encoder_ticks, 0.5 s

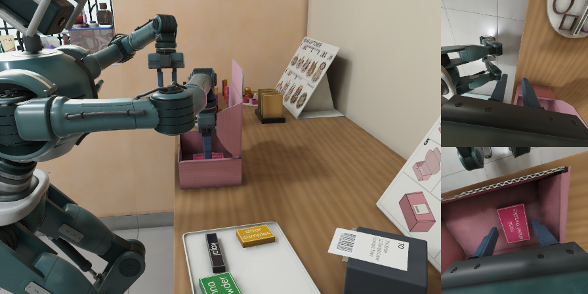R joints 90 6 -90 84 -91 91 -101, 442 49 835, 1 -1 -100, 1 100 -1, 71. L joints 106 71 -80 124 115 -100 -38, 333 257 969, -2 -17 -98, 100 -9 0, 30. Torso joints 265. Base. Camera 386 -1012 1259, 8 93 -36, 99 -10 -3
3074,2111,1028,3005,1018,3080,898,71,3251,2861,1142,3456,3362,908,1616,30,265,0,0,2048

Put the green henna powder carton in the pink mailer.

3163,2191,1108,3089,1107,3174,914,71,3251,2861,1142,3456,3362,908,1616,30,265,0,0,2048
